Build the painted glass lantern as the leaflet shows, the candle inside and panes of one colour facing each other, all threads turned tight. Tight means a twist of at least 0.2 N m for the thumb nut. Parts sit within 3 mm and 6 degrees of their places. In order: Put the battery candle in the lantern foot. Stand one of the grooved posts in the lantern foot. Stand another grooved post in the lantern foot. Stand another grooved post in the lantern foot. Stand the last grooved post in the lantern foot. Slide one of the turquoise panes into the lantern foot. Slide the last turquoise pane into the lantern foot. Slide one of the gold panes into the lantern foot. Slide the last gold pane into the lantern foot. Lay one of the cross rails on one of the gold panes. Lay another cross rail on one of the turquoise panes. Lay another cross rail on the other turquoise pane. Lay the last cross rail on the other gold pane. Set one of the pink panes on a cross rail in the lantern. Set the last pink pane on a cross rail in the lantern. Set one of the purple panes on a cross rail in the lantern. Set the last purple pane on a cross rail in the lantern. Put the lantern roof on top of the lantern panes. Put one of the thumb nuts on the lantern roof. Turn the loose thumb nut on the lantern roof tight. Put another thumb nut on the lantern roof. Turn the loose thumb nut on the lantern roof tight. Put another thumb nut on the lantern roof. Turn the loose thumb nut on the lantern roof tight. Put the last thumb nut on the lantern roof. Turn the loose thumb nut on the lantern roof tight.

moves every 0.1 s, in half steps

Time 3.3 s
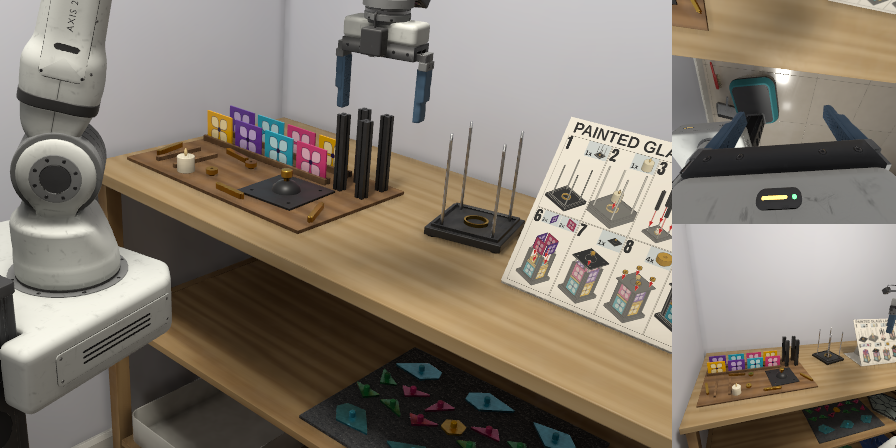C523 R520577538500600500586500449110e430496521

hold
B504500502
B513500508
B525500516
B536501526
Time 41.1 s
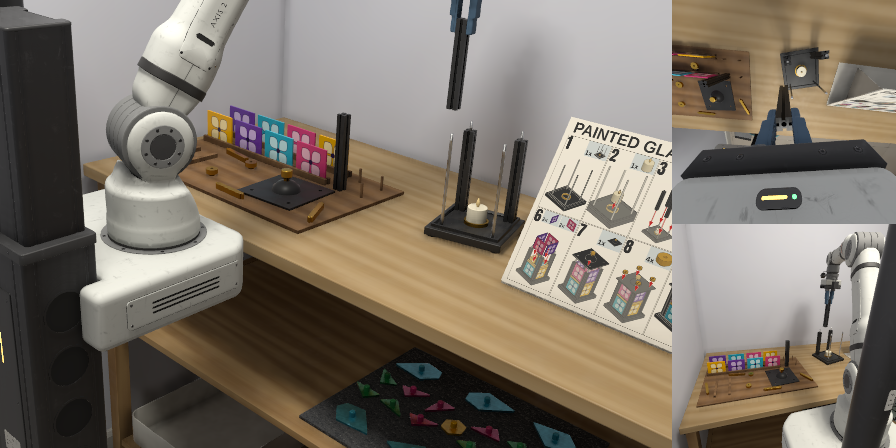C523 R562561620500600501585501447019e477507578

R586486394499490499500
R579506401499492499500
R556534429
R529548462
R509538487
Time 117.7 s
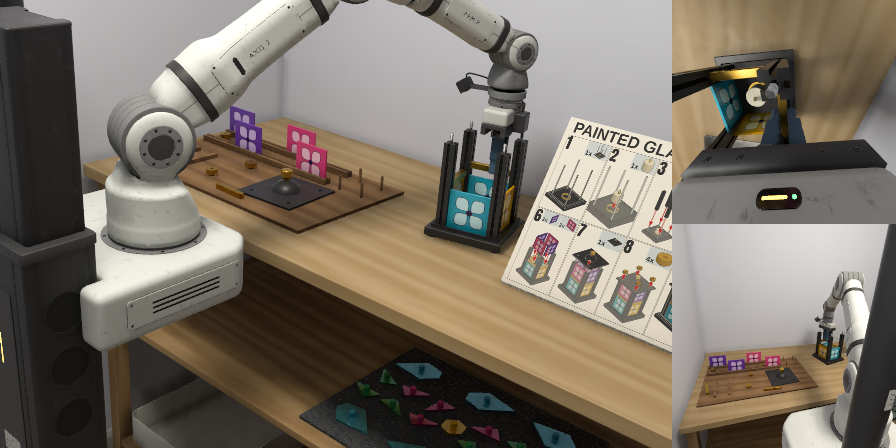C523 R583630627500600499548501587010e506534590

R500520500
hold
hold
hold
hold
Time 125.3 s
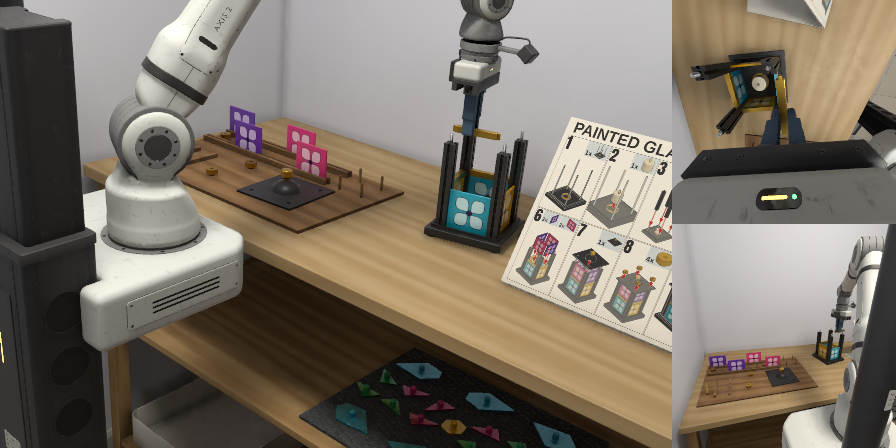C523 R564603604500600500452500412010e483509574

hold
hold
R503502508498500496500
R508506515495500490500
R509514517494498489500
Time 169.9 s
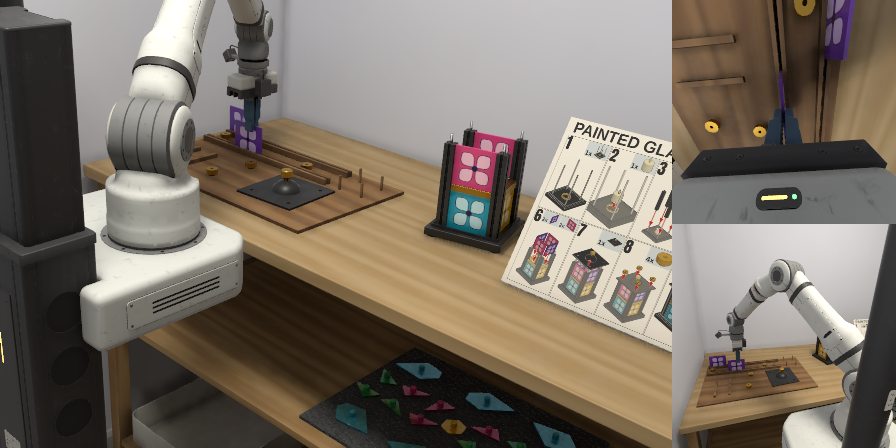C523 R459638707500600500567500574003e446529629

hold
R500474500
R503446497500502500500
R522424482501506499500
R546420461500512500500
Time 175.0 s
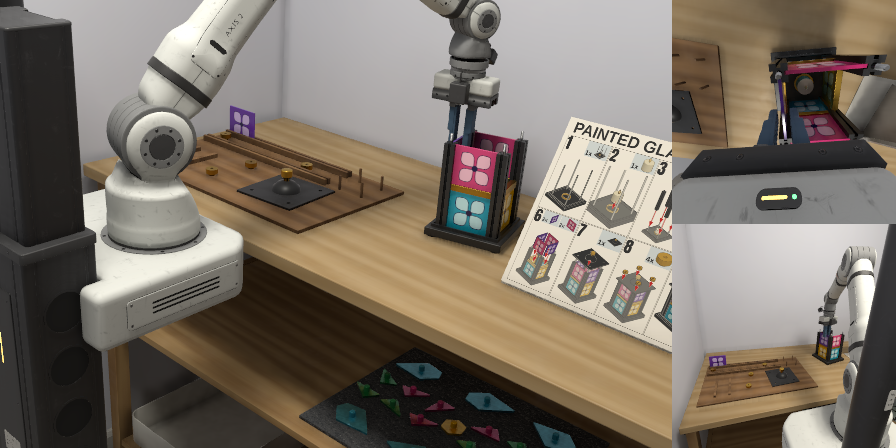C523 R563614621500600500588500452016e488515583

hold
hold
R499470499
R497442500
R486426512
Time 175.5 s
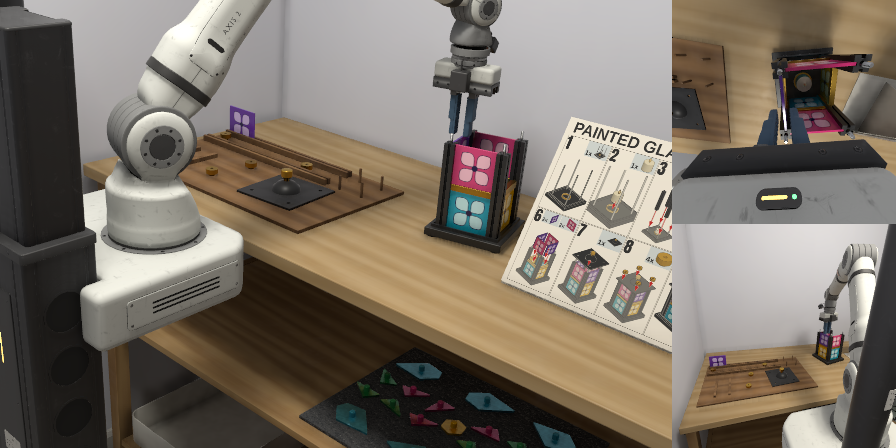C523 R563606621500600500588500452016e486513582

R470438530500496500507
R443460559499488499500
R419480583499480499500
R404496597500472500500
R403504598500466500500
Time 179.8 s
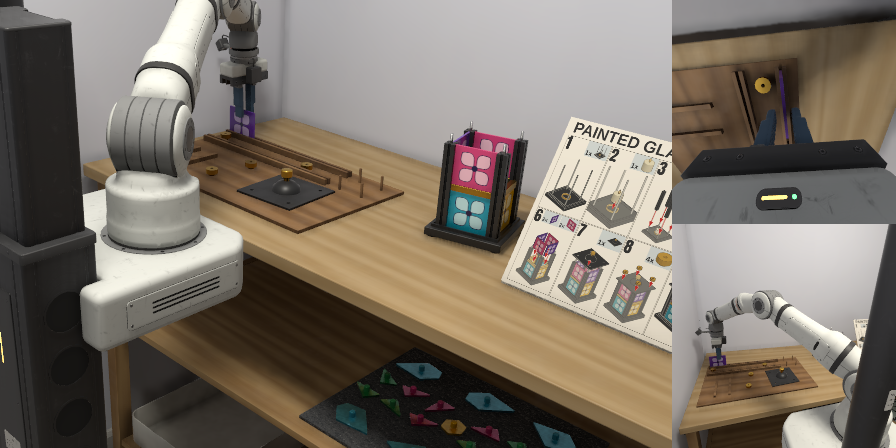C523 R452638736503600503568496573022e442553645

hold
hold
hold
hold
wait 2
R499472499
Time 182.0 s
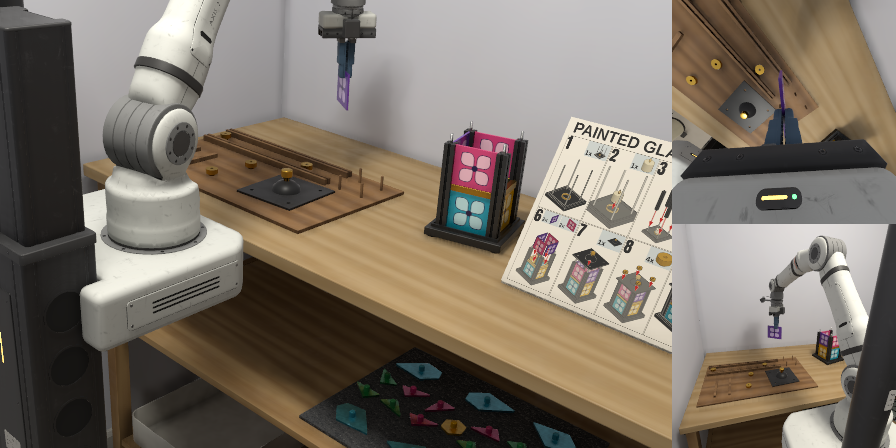C523 R510598680502600501597498523003e462512603

R603460404500534500500
R602462403500532500500
R600464405500532500500
R600466405499532501500
R603466404499532501500
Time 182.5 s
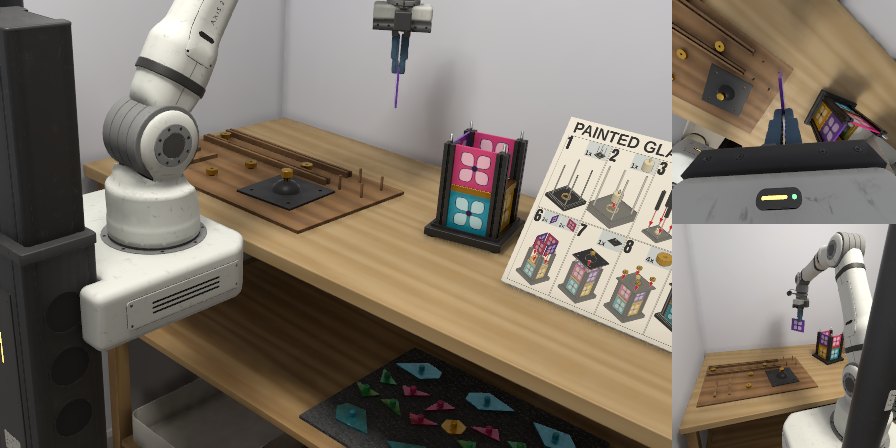C523 R538588653501600500600499492003e470508591

R603468404497532500500
R603470404499532499500
R603474404500532500500
R604478403500532500500
R606486401500532500500
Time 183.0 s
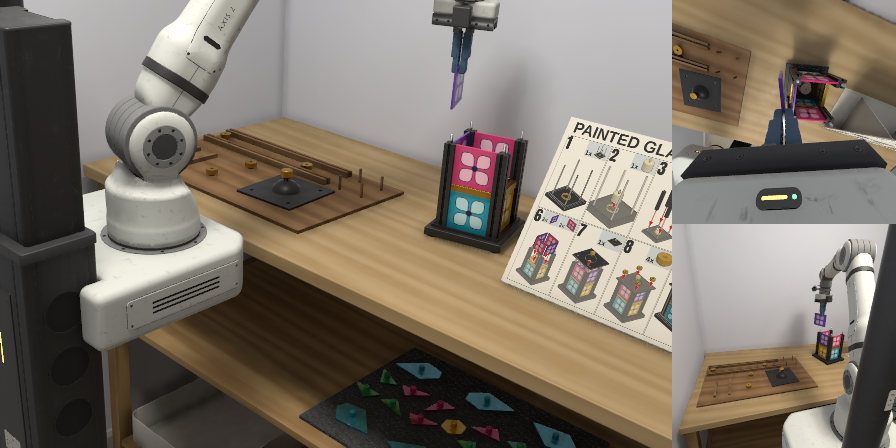C523 R564581628500600500594500465003e481511583

R604496403500528500500
R598510408500522500500
R575530430500514500500
R547542457499506499500
R519532482499502499500
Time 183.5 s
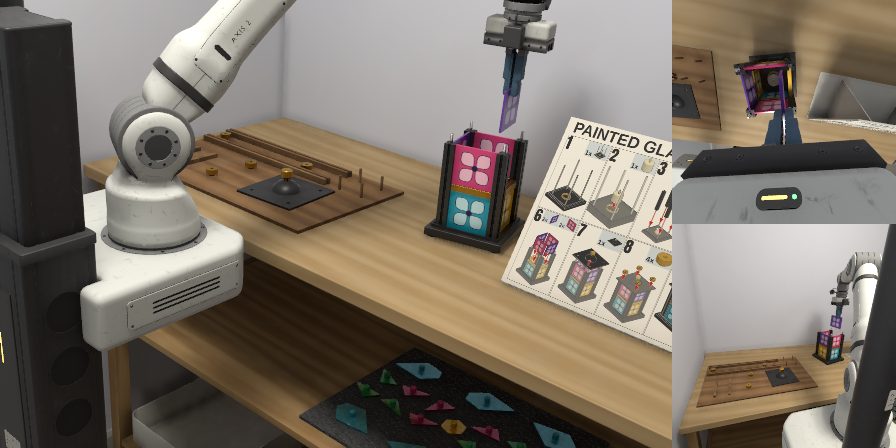C523 R582587611500600500588500452003e495518578

R505512494
hold
hold
hold
R504504498
R511510494
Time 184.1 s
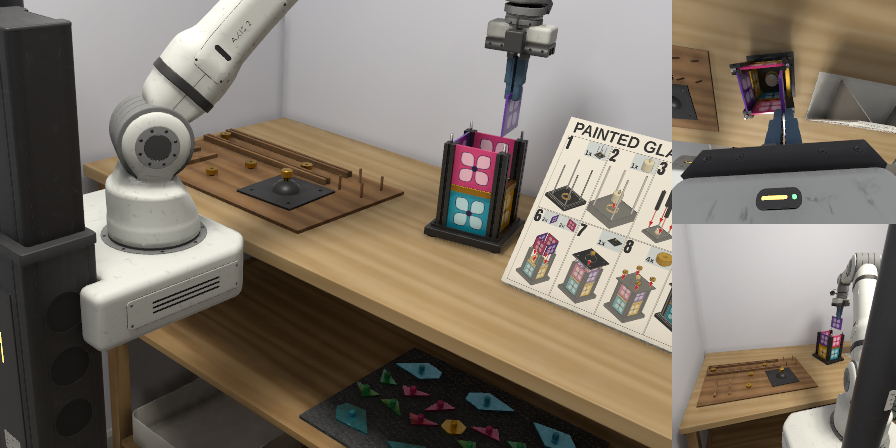C523 R583588610500600500588500452003e495519578

R512518492
R511522494
R507522495
R503522497
R500520497
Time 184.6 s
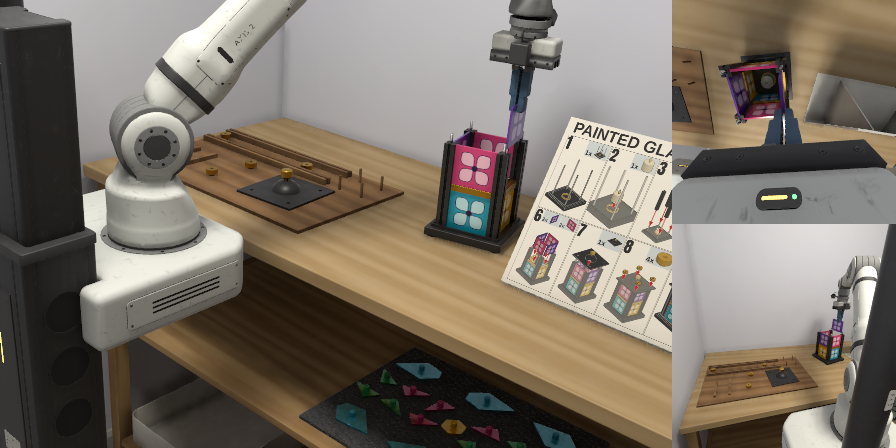C523 R585593609500600500588500452003e498521578

R499518499
R500510500
R500504500
hold
hold
hold
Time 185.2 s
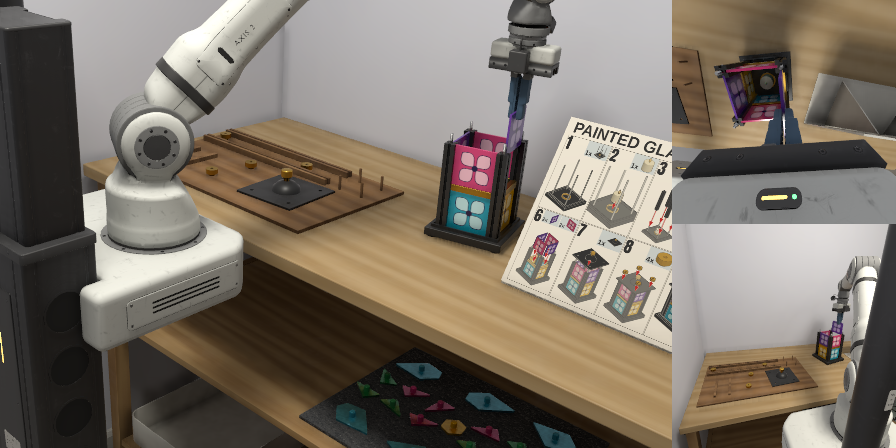C523 R585596609500600500588500452003e498521578

R500524500
R500548500
R500572500500502500500
R500576500
R499562499
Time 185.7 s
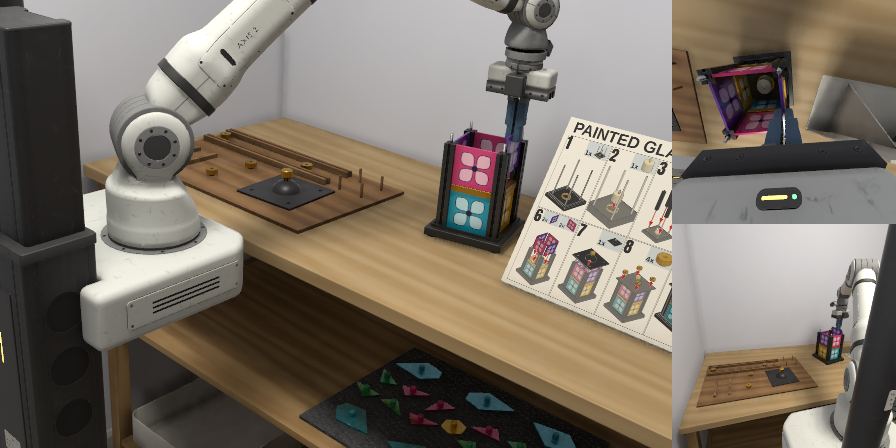C523 R585608609500600500587500451003e500523579

R500540500500500500513
R500516500
hold
hold
R500500500
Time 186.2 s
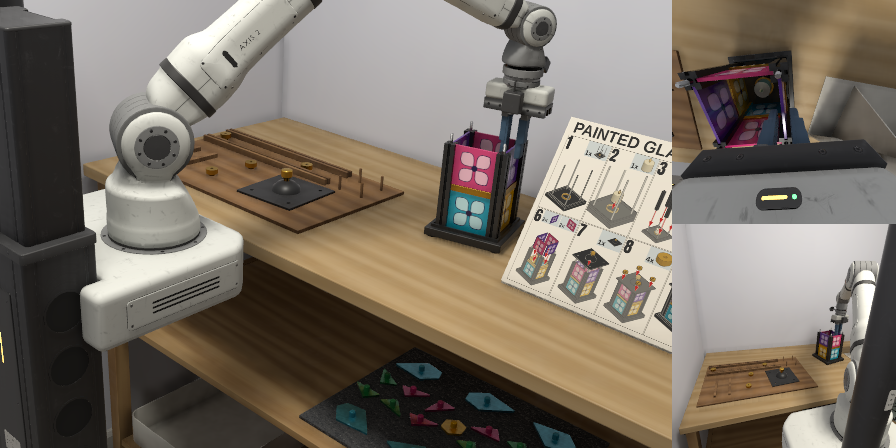C523 R585614609500600500587500451016e501524579

hold
hold
hold
R500468500
R496436502
R480408507
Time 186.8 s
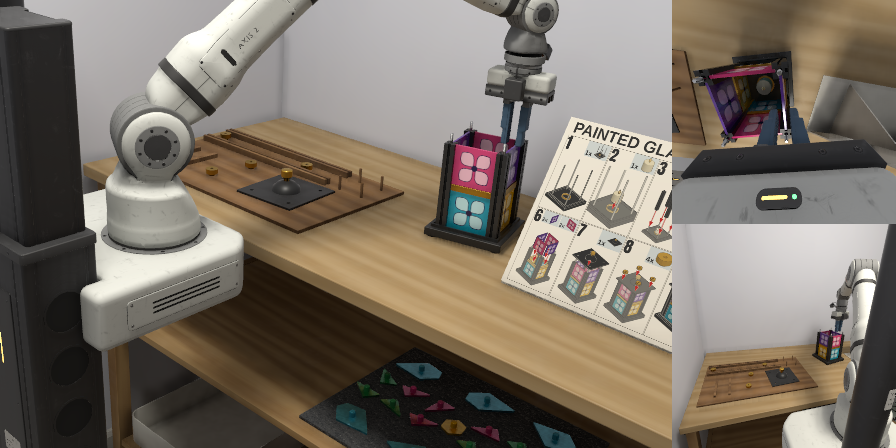C523 R584606609500600500587500451016e500523579

R457406515500502500529
R422428532500504500500
R390460546500504500500
R374492553499506501500
R372510551499506501500
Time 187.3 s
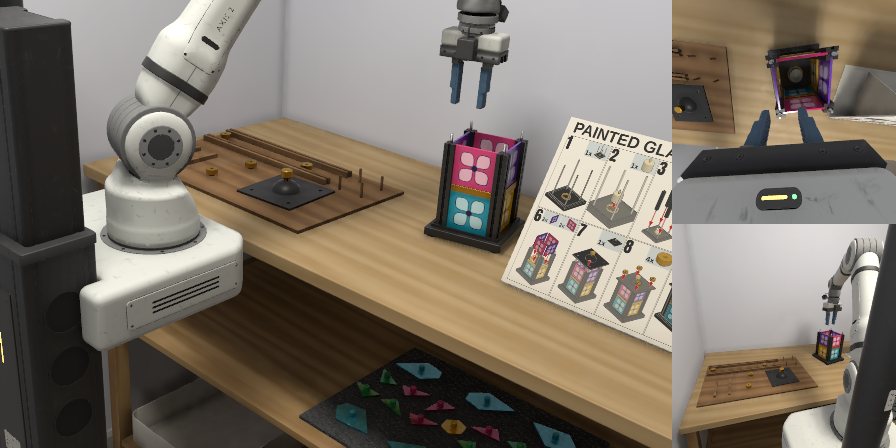C523 R561594619500600499585499448043e483510579

R372524551500506500500
R372530551501506501500
R375534551501506501500
R378538551500506503500
R378542551499506501500
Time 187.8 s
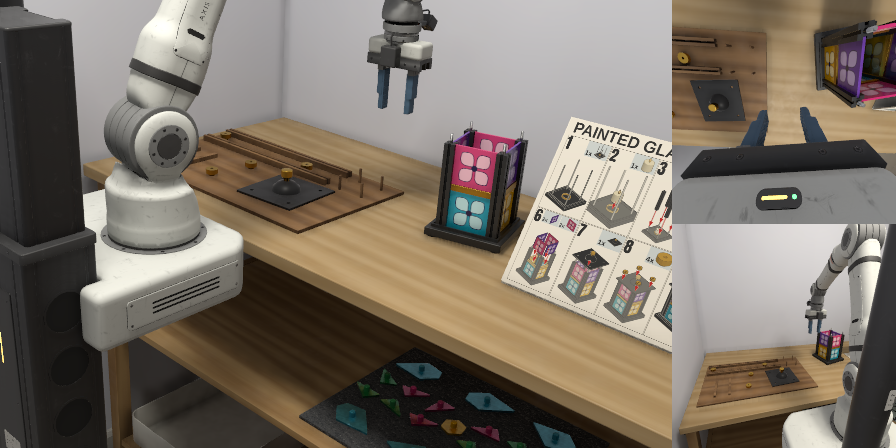C523 R530602632500600500582500443045e465503579

R376544550500506500500
R379548550501506501500
R382550550501506501500
R385558549501506501500
R386566548501506501500
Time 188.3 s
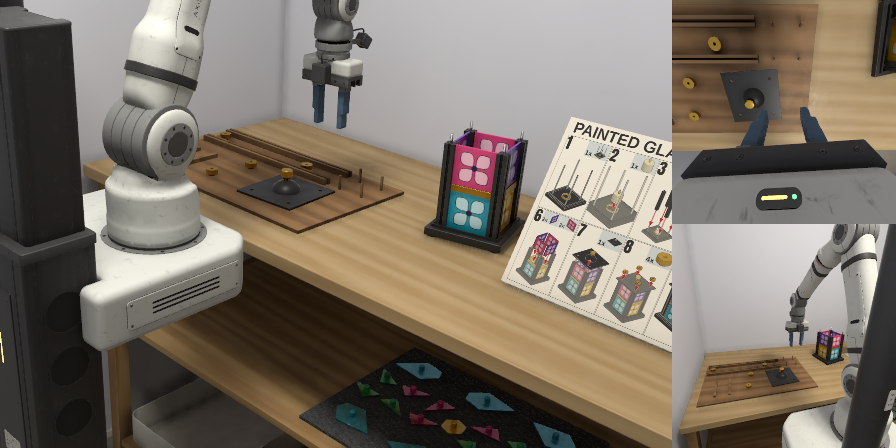C523 R500615645501600500579499439045e456501583

R396578543501506501500
R408586538
R438582527500504503500
R465568517
R488542508
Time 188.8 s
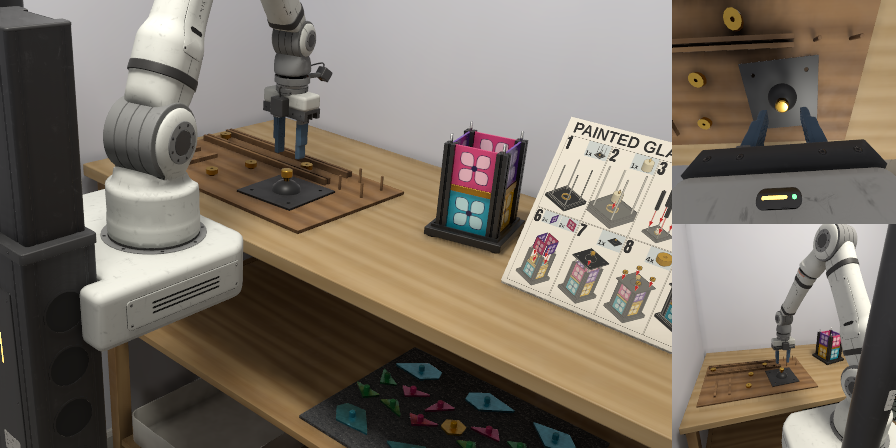C523 R483634652500600500577500437045e454505595

R496516502
hold
hold
hold
R500522500501496499500
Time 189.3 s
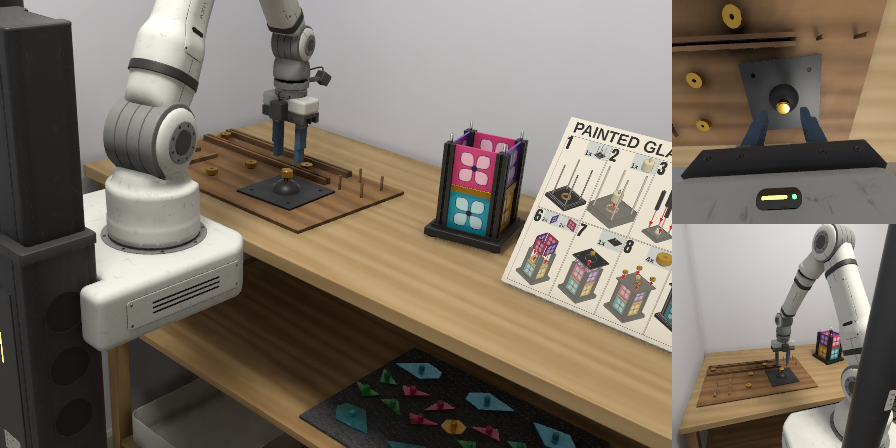C523 R483635652500600500577500437045e455506597

R497542500
R497552500499496499500
R499546501
R500528500
hold
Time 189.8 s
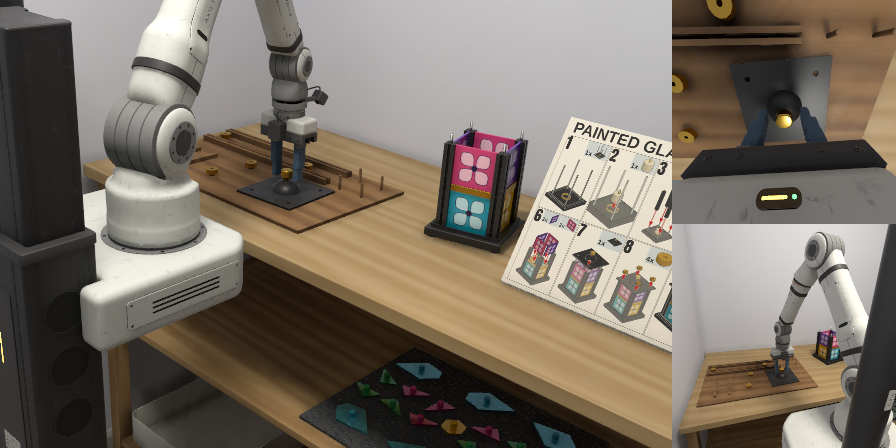C523 R482645652500600500579499439045e458510603

hold
R499500499500500500466
hold
hold
hold
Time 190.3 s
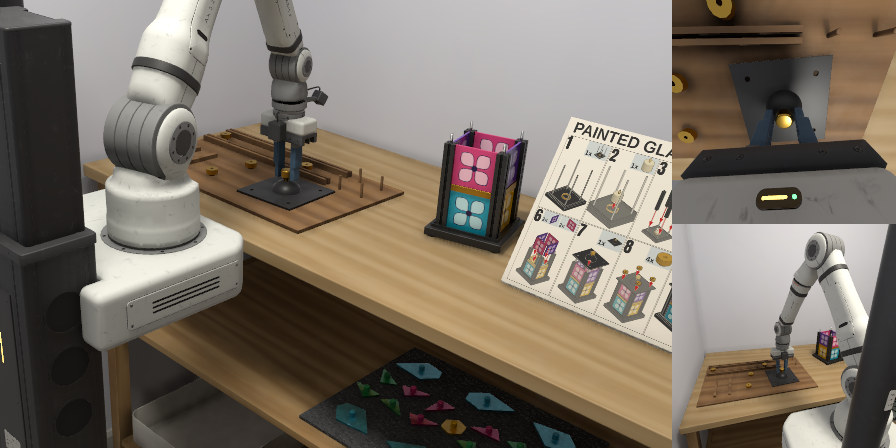C523 R482645652500600500579499439025e458511604

hold
hold
hold
hold
R501464499
R504428498
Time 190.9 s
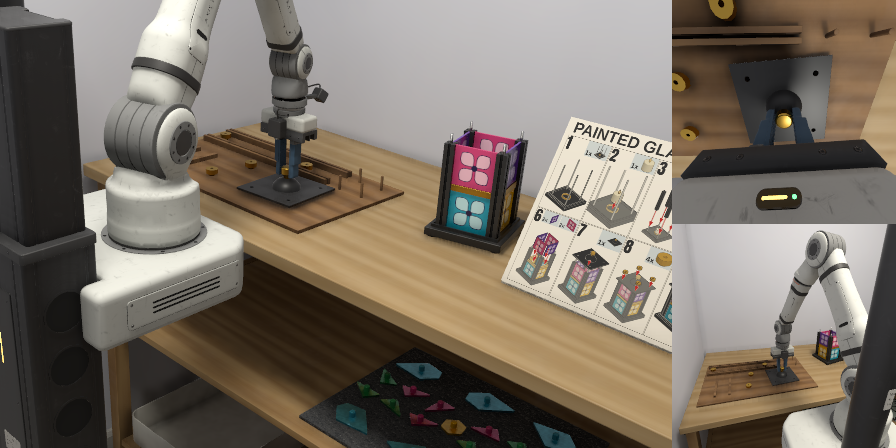C523 R483641652500600499579499439023e457510602

R513386495503498500500
R525366490501496501500
R546362485500494500500
R566370478500494500500
R586386470500494500500
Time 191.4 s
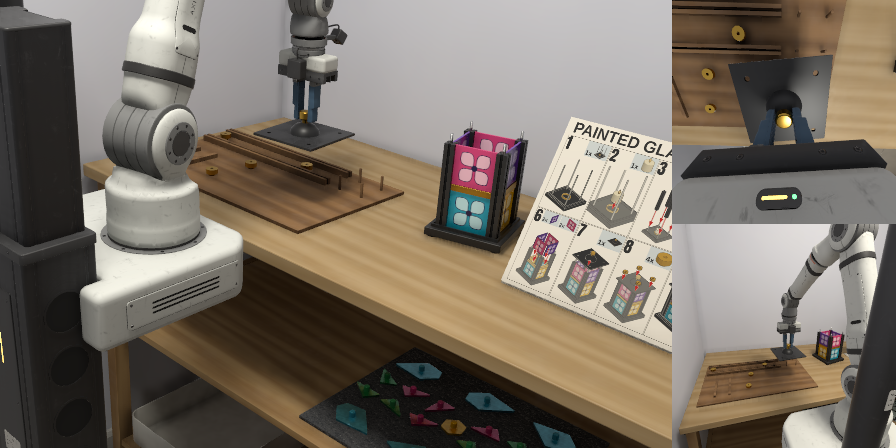C523 R493610649500600500581500442023e451500584

R602400465500494500500
R617422460500494500500
R625438457500494497500
R634452454500492497500
R637462454
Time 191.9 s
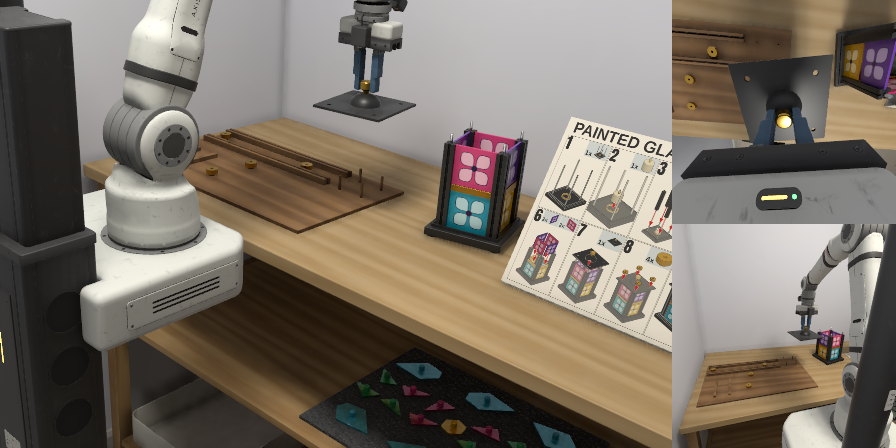C523 R523593638500600500585500447023e457500578

R639470454500494500500
R639476454500494500500
R641484452499492499500
R635494452500494497500
R607514462
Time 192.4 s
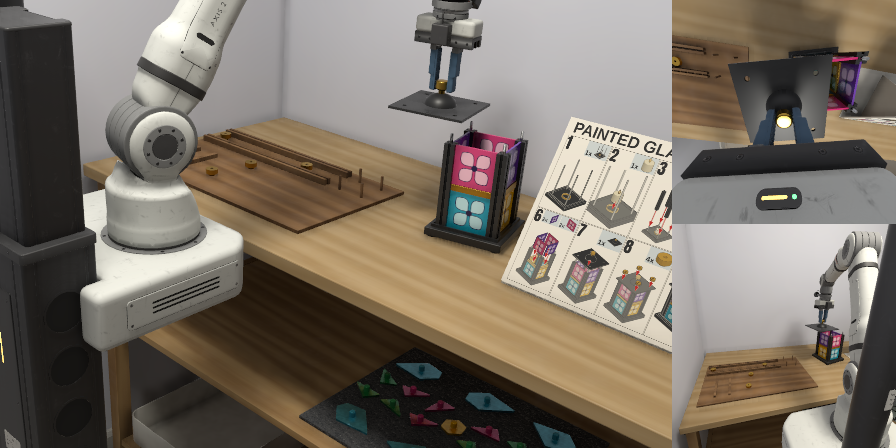C523 R556590626500600500587500451023e476507580

R572526474
R535522488
R514508496
R503500500500498500500
hold
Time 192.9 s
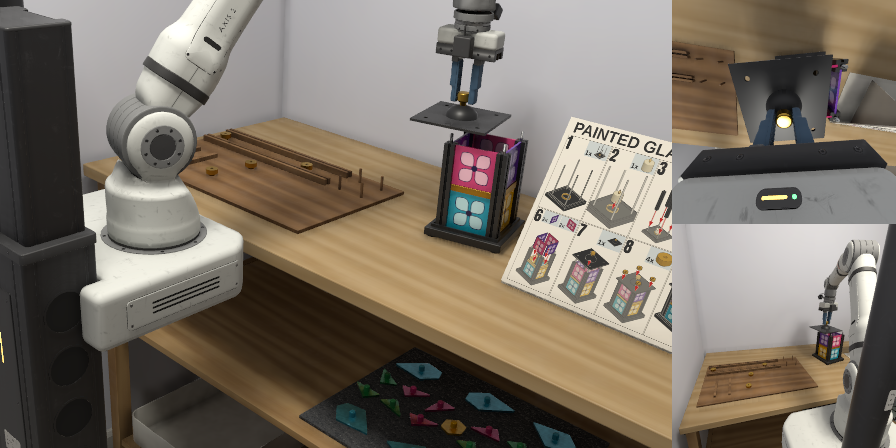C523 R563594623500600500588500452023e483511581

hold
hold
R512496492
R528498485
R541500478497500500500
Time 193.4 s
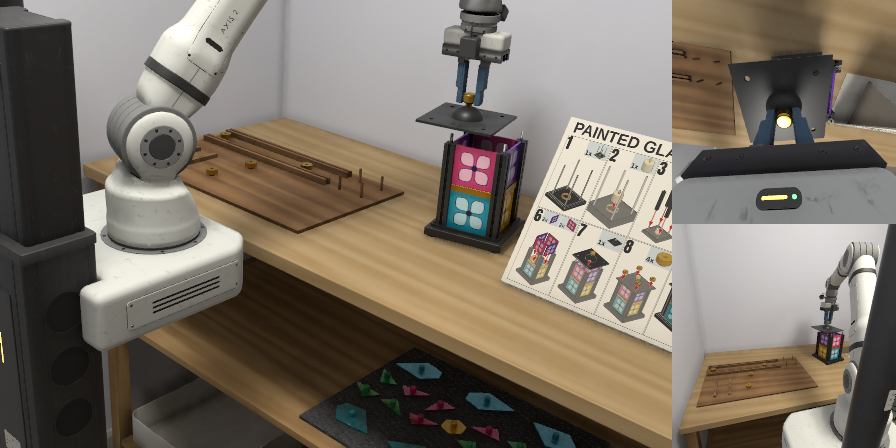C523 R567594622500600500588500452023e485512581

R544502478
R539504481
R532506483
R521508489
R511508494
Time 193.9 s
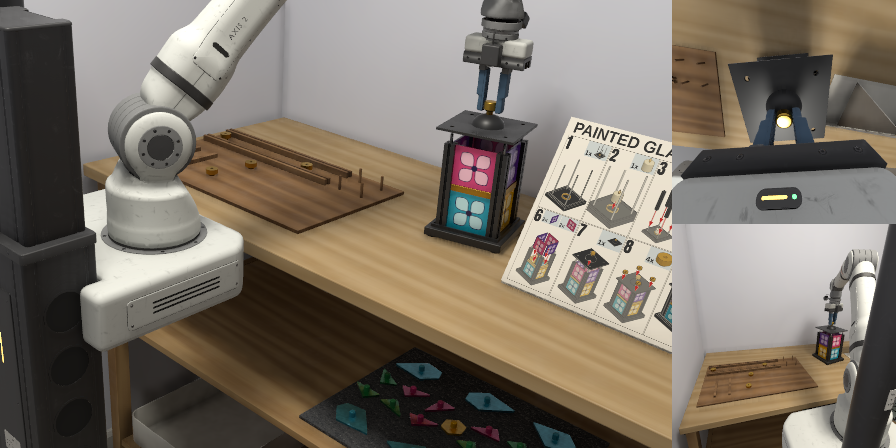C523 R575596618500600499588500452023e491517581

R503512500
R500516500
R500518500
R500518503
R499510501
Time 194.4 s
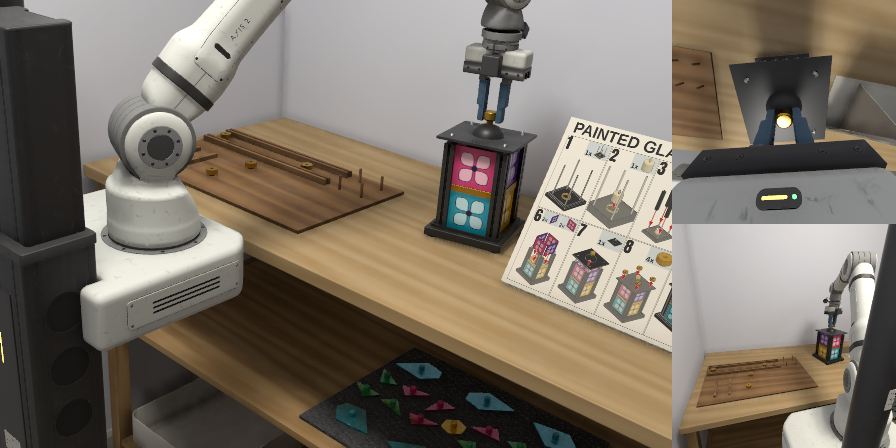C523 R575600617500600499588500452023e493518581

R497504500500500500500
R497500497
R498498496
R501498496
R501498499
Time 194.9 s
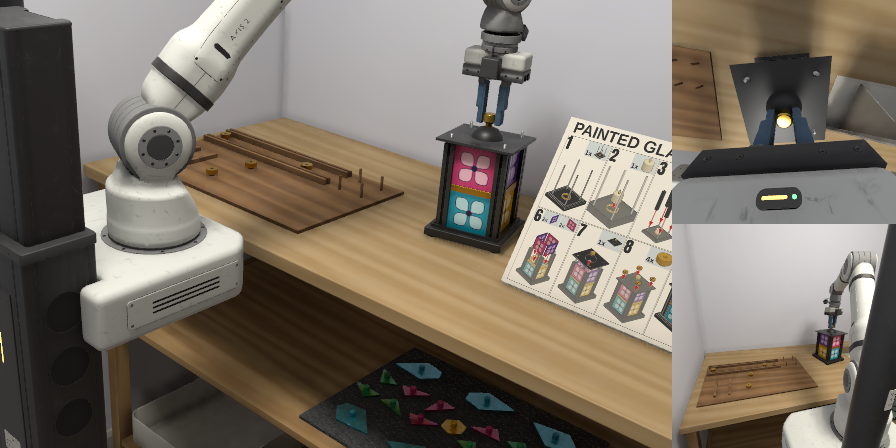C523 R575601617500600499588500452023e493518581

R500502500
R499504501
R499504501
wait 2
R500502500500500500519
hold
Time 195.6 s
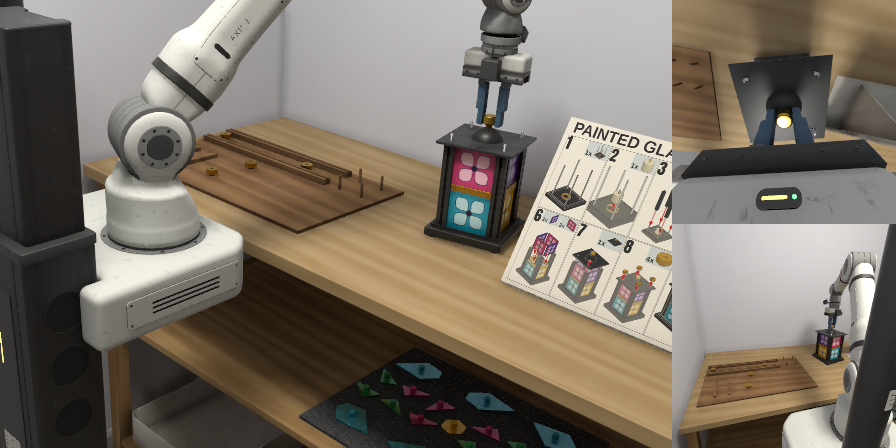C523 R575602617500600498588500452023e493518582

hold
hold
hold
hold
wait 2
R499472501
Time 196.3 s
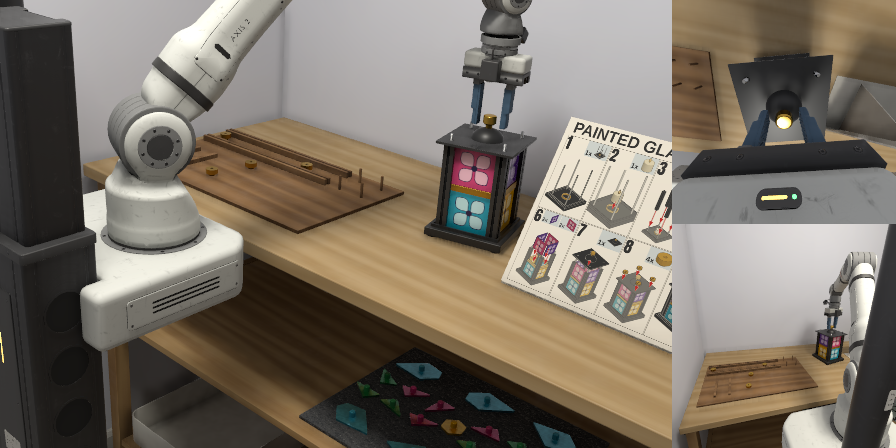C523 R575602617500600498588500452042e493518582

R493448505
R473444521
R445464542500500500497
R421492566
R405512578
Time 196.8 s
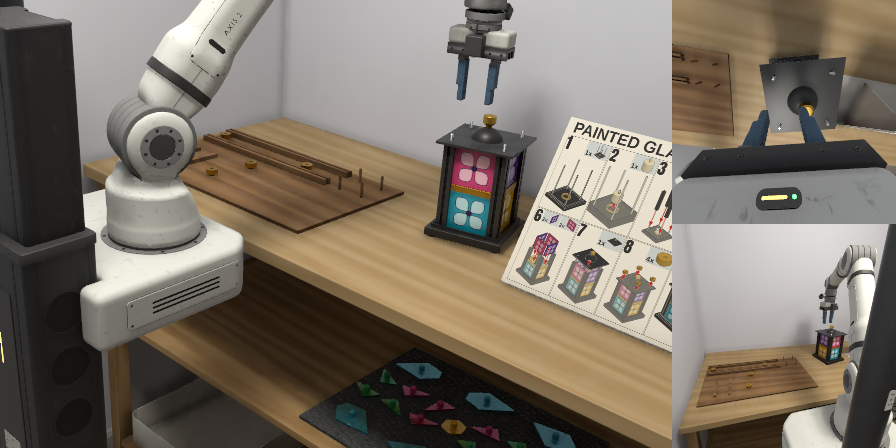C523 R566593625500600498588499452040e486513583

R398526583
R398534583
R399538581501502501500
R399542581
R399542581
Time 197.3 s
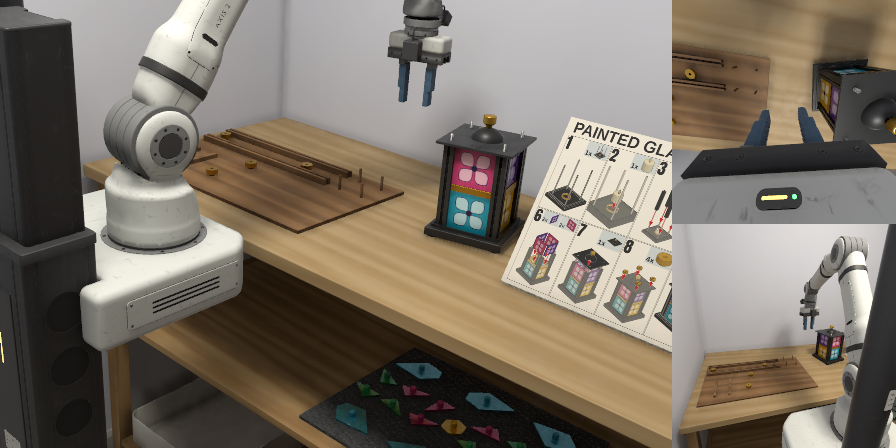C523 R541602646500600499587499451039e474510590

R402546581
R403548580
R403550580
R403554580503502500500
R405558578
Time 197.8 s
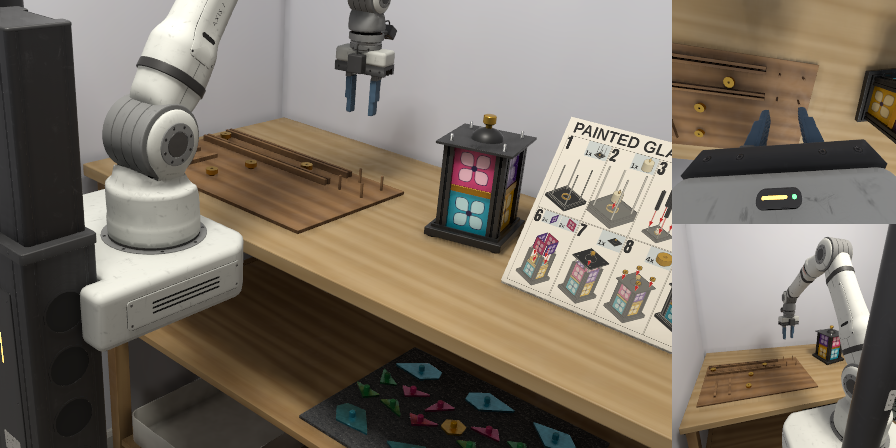C523 R516614667500600499587499451039e467512601

R407564575
R411570574
R418580566
R429586560
R451582539
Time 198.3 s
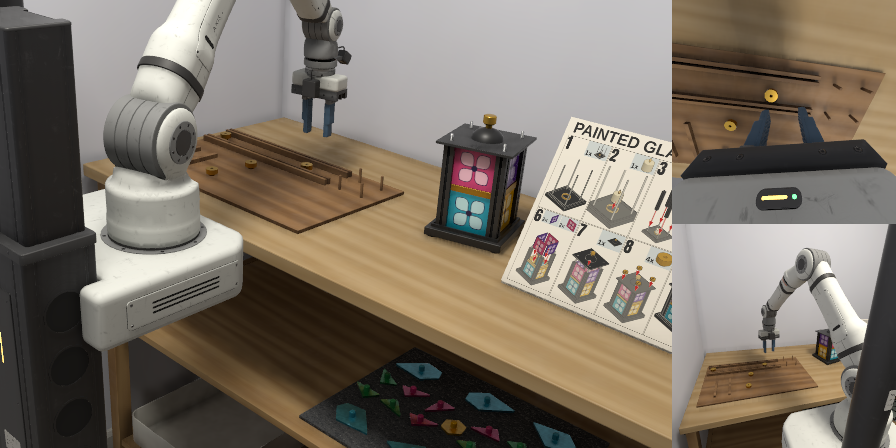C523 R495633685500600499587499450039e462520616

R474568522
R490540508
hold
hold
hold
